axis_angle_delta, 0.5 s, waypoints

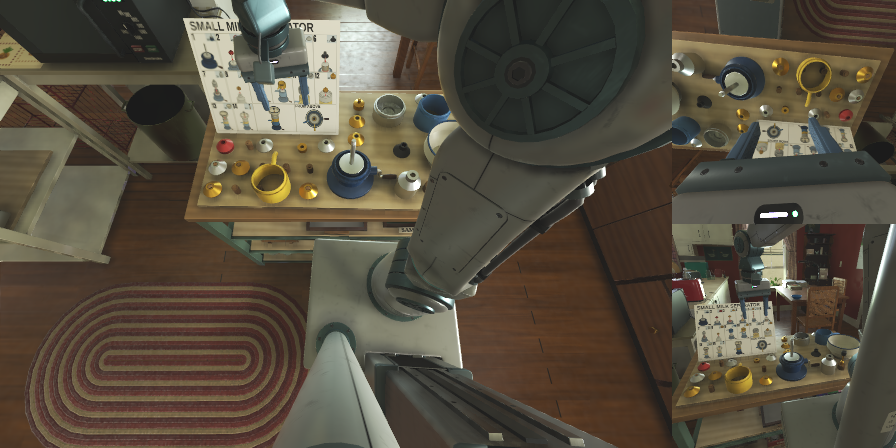R 383 278 315, 12 0 -99, -21 98 -2, 69. Base. Head 3 69. Camera -21 154 678, 36 2 -93, 5 -100 0

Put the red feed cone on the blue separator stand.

position: 1.1 0.3 -5.5; rotation: -0.08 0.99 -0.10 6.7
base: 0.0 0.0 0.0
